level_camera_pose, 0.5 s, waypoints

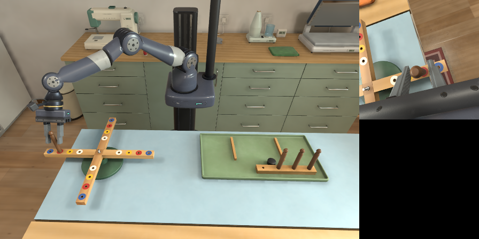R -487 631 630, -5 84 -54, -100 -1 6, 35. Base. Camera 766, 0 64 77, 100 1 0
R378658408495584446400499506035 B500500500

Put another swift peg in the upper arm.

R379649413495584446400499506035
